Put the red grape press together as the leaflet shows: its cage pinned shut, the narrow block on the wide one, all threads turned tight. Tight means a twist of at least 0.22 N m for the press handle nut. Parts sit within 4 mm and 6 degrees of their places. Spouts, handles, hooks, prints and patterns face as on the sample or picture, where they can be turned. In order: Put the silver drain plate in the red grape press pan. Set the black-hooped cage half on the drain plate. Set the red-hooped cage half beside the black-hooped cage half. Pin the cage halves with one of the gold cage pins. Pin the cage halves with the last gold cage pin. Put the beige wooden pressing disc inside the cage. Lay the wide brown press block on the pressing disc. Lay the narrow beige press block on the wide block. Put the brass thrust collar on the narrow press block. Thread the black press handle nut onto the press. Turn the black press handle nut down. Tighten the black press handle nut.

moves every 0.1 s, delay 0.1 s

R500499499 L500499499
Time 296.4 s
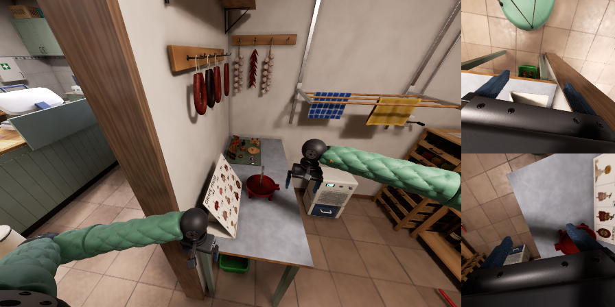C534 R582636378500600500403500524110e672574289 L472668323500600500403500524110e349634309 E514533

E492500
E471502
E441503
E407505
E378506
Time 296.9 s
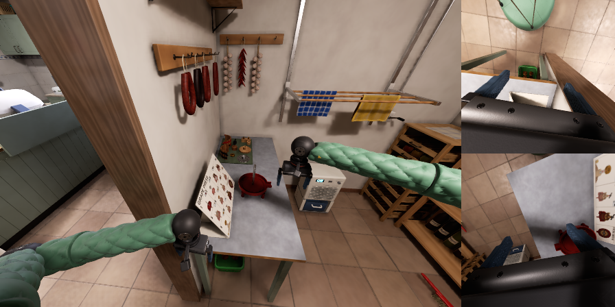C534 R567636385500600500401500515110e666574306 L463668320500600500401500515110e342634294 E508533

E357508
E345509
E343509
R501498499 E354508
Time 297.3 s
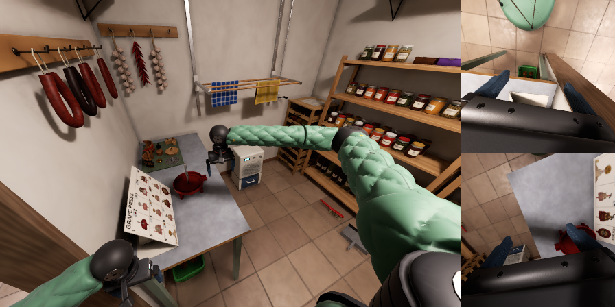C536 R475635397500600500408500460110e600573382 L421668286500600500408500460110e331633201 E476535

E372507
E400505
E437503
hold
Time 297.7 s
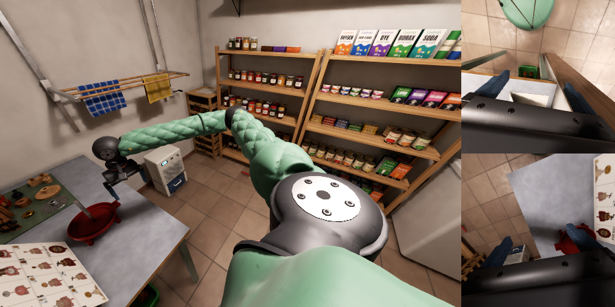C537 R383635353500600500447500415110e494573412 L402667231500600500448500415110e379632109 E441537

hold
hold
hold
hold
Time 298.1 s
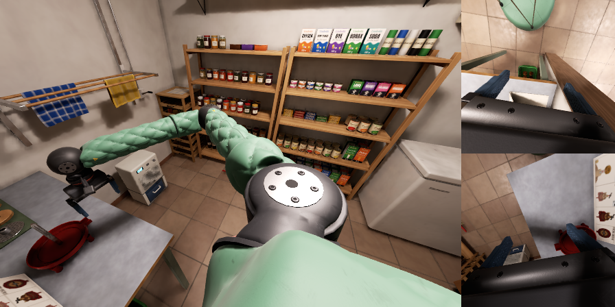C538 R374635344500600500454500411110e481573411 L403667224500600500454500411110e388632101 E437537

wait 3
R502498501
R503497503
R504496505499501501500
R505496506499502501500
R506495508499502501500
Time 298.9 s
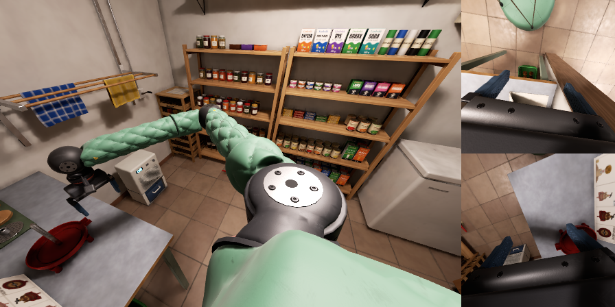C538 R375634345500600500453499412110e483572412 L403667224500600500454500411110e388632101 E437537

R506494510498502501500
R507493513498503501500
R509492514498503501500e514504504
R510491516498504502500e516505504
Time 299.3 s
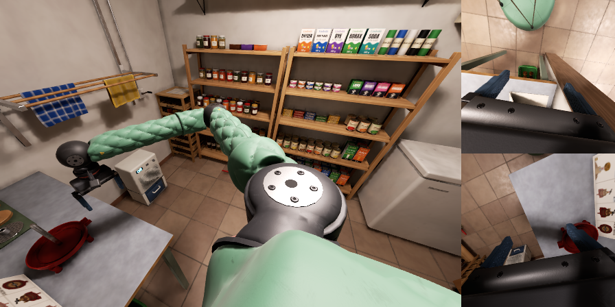C538 R377632350498600497450497414110e490572414 L403667224500600500454500411110e388632101 E437537

R511490518498504502500e519503505
R513490519498504502500e520500505
R514488520497505502500e522500505
R515488522497505502500e524500505
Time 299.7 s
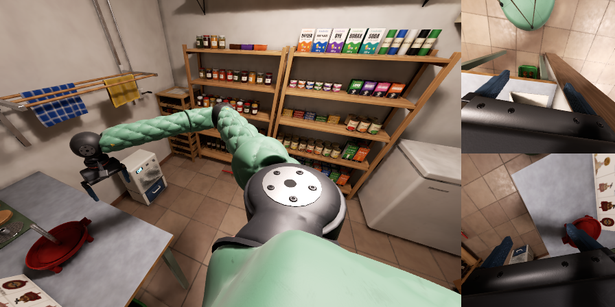C538 R381628357495600494446493416110e497572416 L403667224500600500454500411110e388632101 E437537

R516486524498505503500e525502504
R517484525498506503500
R520484526498506503500
R521484526498506503500
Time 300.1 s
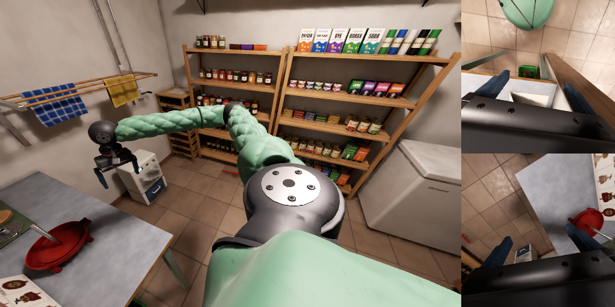C538 R388623367491599491440487421110e510572418 L402667224500600500454500411110e387632101 E437537

R523482527498506504500
R524480528498507504500e534500501
R526479528498507504500
R528478528498507504500
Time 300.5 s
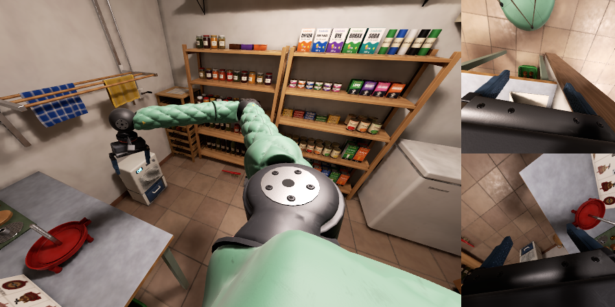C538 R397616379485598489433482428110e527569419 L402667224500600500454500411110e387632101 E437537

R529477529499507504500
R531475529499507504500
R533474528499507504500
R534473527500507504500e538494493
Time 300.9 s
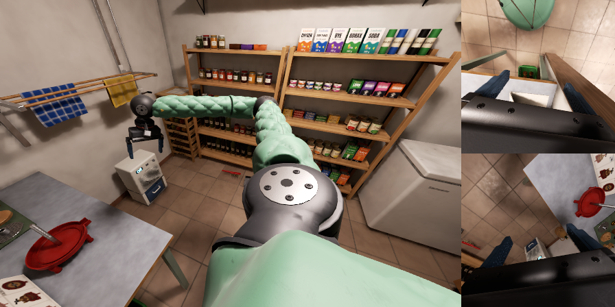C538 R409607391478597489428476435110e545565418 L402667224500600500454500411110e387632101 E437537

R535472525501507504500
R537471525501507504500
R537470524501507505500
R538469522501507505500
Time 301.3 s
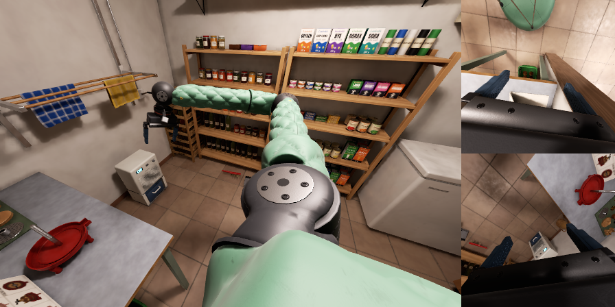C538 R423597403471595492423471443110e564561414 L402668224500600500454500411110e387632100 E437537

R538467520502507504500
R539466518502507504500
R539466516503507504500
R540466514503507504500
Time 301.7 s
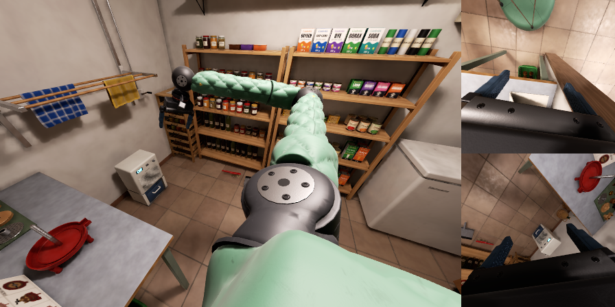C538 R439584412464593498420467450110e583553406 L402667224500600500454500411110e386632100 E437537

R539465511504507503500e535483479
R540464509504506503500e536478476
R539464506504506503500e533477475
R538462505505506503500e532478474
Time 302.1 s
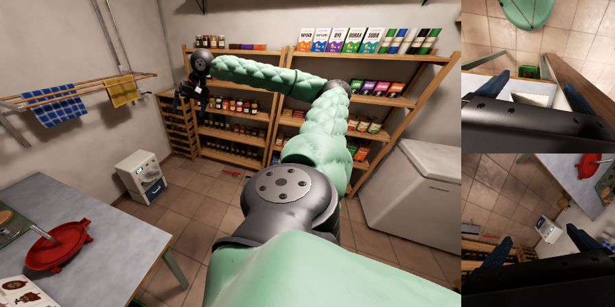C538 R455569418459591506417465457110e600544396 L401667224500600500454500411110e386632100 E437537

R536464502505505503500e530478473
R534465500505505503500e528478472
R533464498505505502500e526478472
R532464495505505502500e524478471
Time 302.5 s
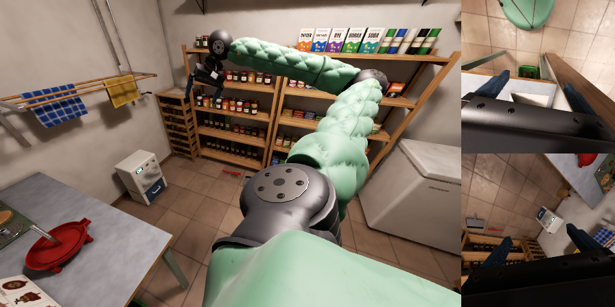C538 R471554420456588516415465461110e615534383 L401667224500600500454500411110e386632101 E437537

R531465493506505502500e523477469
R529467492506504501500e521476469
R526467490505504501500e518476470
R524467489505504501500e516476470
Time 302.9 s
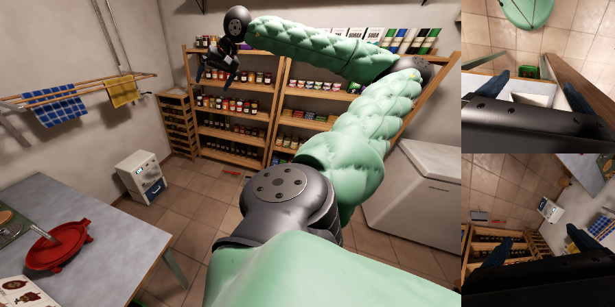C538 R483540418455585526413466464110e625524369 L401667224500600500454500411110e385632101 E437537

R523469488506503500500e515478470
R521471487506503500500e513478470
R519472486505503500500e511479471
R517473485505503500500e510479471
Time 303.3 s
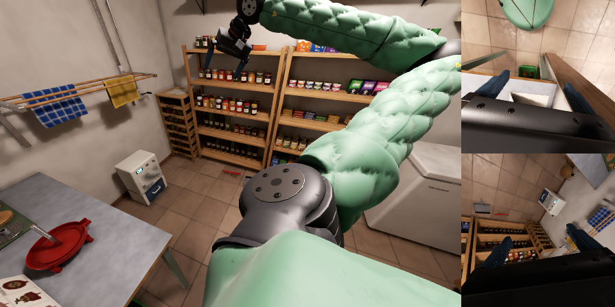C538 R493528414456583535412468466110e632515355 L401667224500600500454500411110e385633101 E437537

R515475485505502500500e508481472
R514476485505502500500e507481472
R512478485505502500500e505482474
R510479485505502499500e504483477
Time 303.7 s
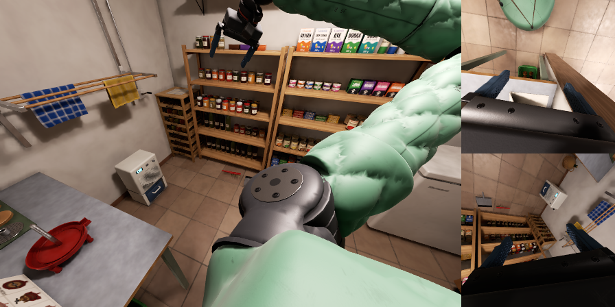C537 R500516407458579544410471467110e637505340 L401667225500600500454500411110e385633102 E437537

R509481486504502499500e503483477
R508483486504502499500e502485479
R507484487504501500500e502487480
R506486487503501500500e501488482
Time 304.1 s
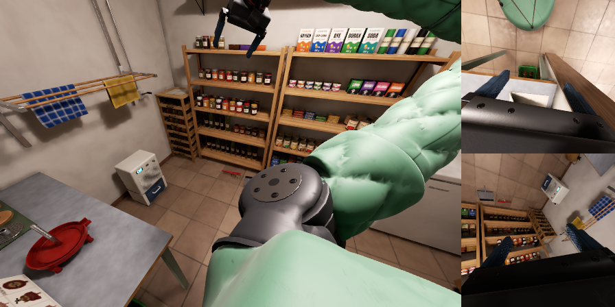C537 R503510403460577549409474468110e638500332 L401667225500600500454500411110e385633102 E437537

R506487489503501499500e500489484
R505489490503501499500e499490486
R503490491e499491489
R503492492502501500500e499492490
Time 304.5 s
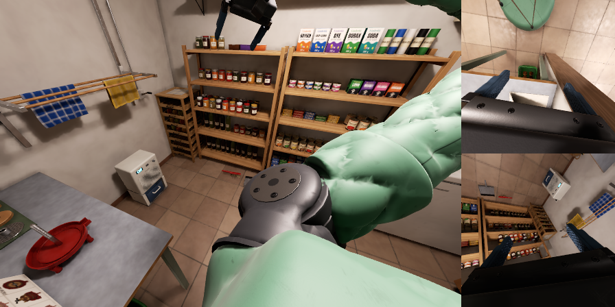C537 R505505399462575553408476468110e638496325 L401667225500600500454500411110e385633102 E437537

R503493493e499494493
R502495494e499496495
R502496496501500500500
hold
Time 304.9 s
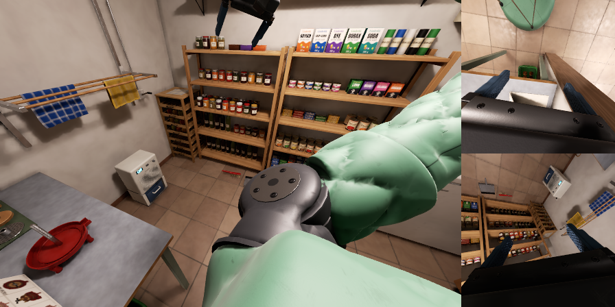C537 R505502397462575555408477468110e639494321 L401667225500600500454500411110e385633102 E437537

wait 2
R501498498
R501498498
E509501
E528502
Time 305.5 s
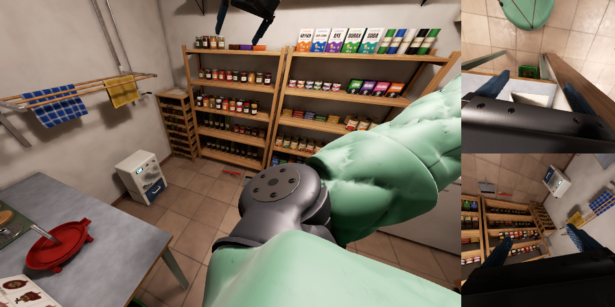C537 R506502396463574556408477469110e639494320 L401667225500600500453500412110e384633103 E437537

E555505
E584507
E612509
E636511
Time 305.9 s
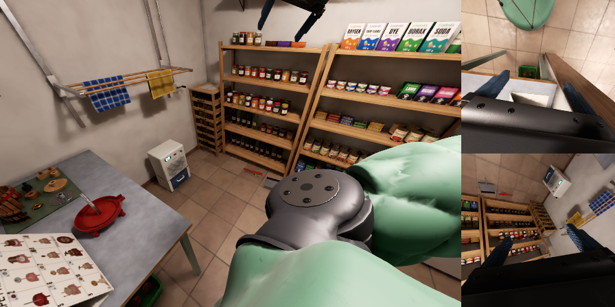C539 R545502390477574563403477491110e656493285 L402666249500600500434500425110e358632133 E451538

E655512
E667513
E673513
E672514
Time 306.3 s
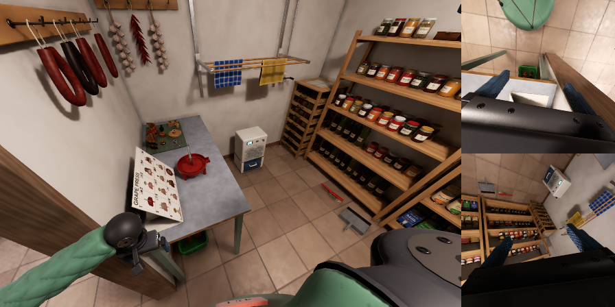C542 R642500318526574562423477559110e652492165 L441665311500600500401500489110e330631256 E494542

E663513
E648512
E628510
E603508
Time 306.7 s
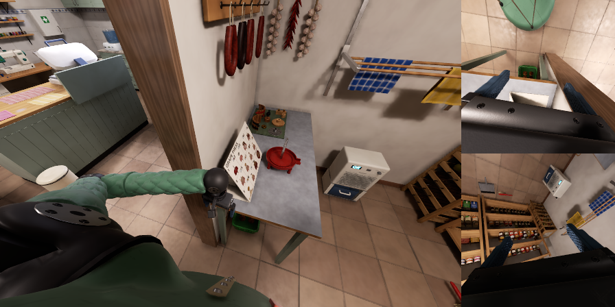C545 R666499214558574534475477594110e580491086 L502664330500600500415500552110e381630355 E531545

E573506
hold
hold
hold
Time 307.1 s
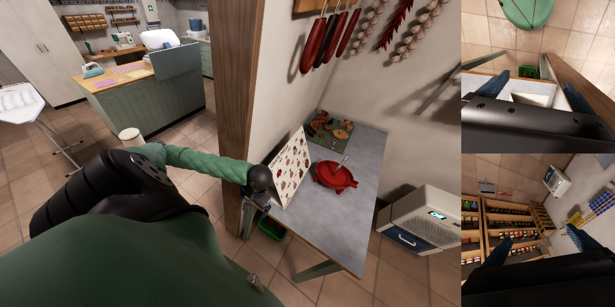C546 R656499174565574518499477597110e542491071 L526664327500600500430500572110e415630380 E545546

hold
hold
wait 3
B501497501
B502493502
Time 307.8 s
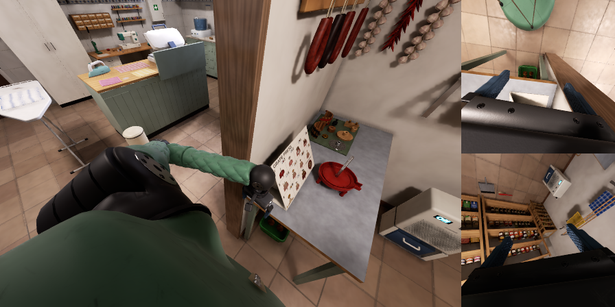C546 R656499173565574518499477597110e542491071 L527664327500600500431500572110e416630381 E546546

B502489503
B503485504
B505480505
B506476506
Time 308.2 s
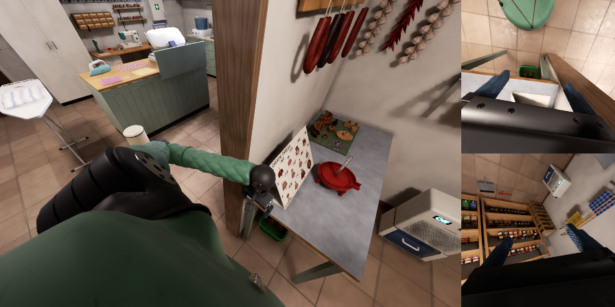C546 R656499173565574518499477597110e542491070 L527664327500600500431500572110e417630380 E546546

B507471507
B508467508
B509463510
B509460511
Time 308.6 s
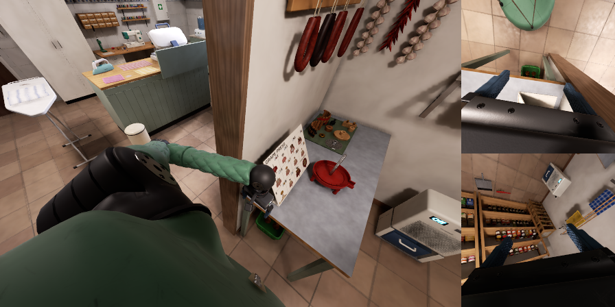C546 R656499173565574518499477597110e542491070 L527664327500600500431500572110e416630380 E546546

B510456511
B511453512
B512450513
B513447514
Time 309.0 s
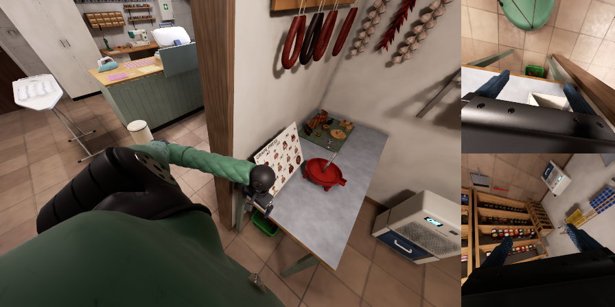C546 R656499173565574518499477597110e542491071 L527664327500600500431500572110e416630381 E546546

B513445514
B514442515
B514442515
B515440515
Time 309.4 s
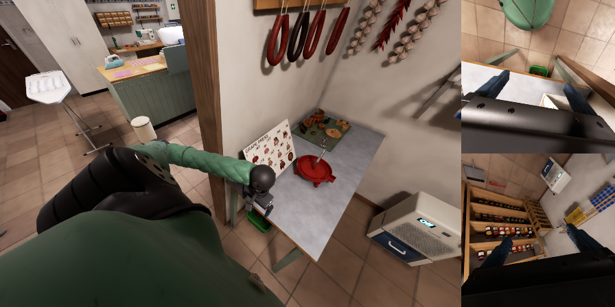C546 R656499173565574518499477597110e542490071 L527664327500600500431500572110e416630381 E546546

B515439515
B515438516
B515438516
B515438516
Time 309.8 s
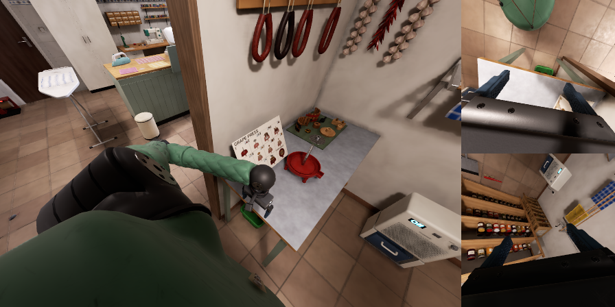C546 R656499173565574518499477597110e542491071 L527664327500600500431500572110e416630381 E546546

B515436516
B515438516
B515440516
B515440516
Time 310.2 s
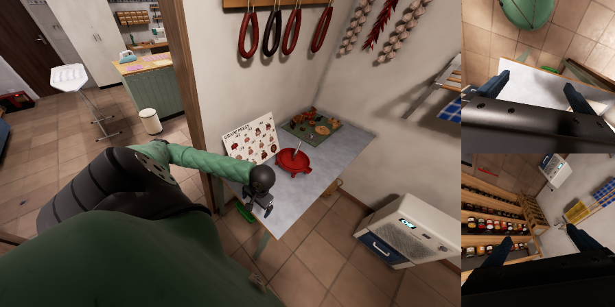C546 R656499173565574518499477597110e541491071 L527664327500600500431500572110e416630381 E546546

B514442515
B514444514
B513446514
B512447514
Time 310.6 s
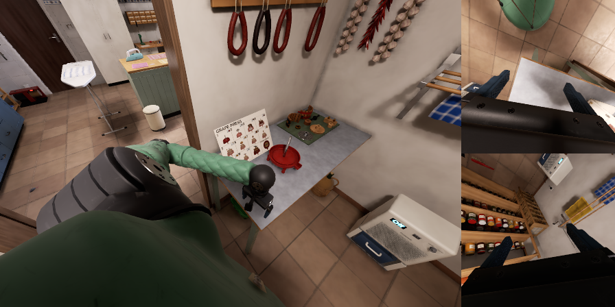C546 R656499173565574518499477597110e541491071 L527664327500600500431500572110e415630381 E546546

B511451513
B511453512
B511457511
B510461510
